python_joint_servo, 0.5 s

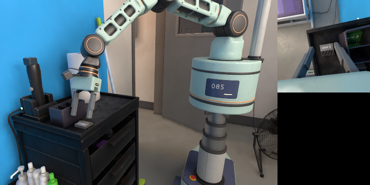R joints 46 70 19 62 -1 33 -42, 684 -415 889, 40 4 -92, 1 -100 -4, 56. Torso joints 236. Camera 1072 -25 1118, -87 -41 -28, -42 91 0
arm.servo_j([0.806, 1.223, 0.326, 1.078, -0.010, 0.570, -0.731])
arm.gripper.move(0.056)
torso.move(0.236)

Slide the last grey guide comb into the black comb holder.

arm.servo_j([0.806, 1.237, 0.325, 1.064, -0.011, 0.570, -0.734])
